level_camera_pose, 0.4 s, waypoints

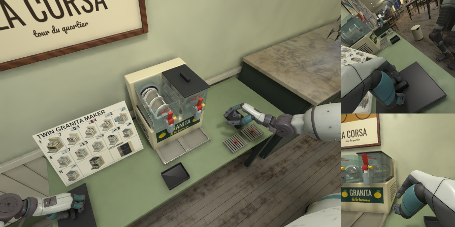R 295 710 575, -74 66 11, -29 -47 83, 9, tips 21 38 153, 23 80 155, 9 54 93. L -451 832 165, 0 100 0, -86 0 -51, 38, tips 22 -29 153, 33 -87 154, 9 -88 155. Base. Camera 869, -2 75 66, 100 2 0
R574677394426566511471453583009t500500500i500500500m500500500 L387708291500600500414500449038t500500500i500500500m500500500 B500500500

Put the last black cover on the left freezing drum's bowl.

R574678394425566512471452583009i500499500 L387708291500600500414500449028t499496500i500505500m500506499
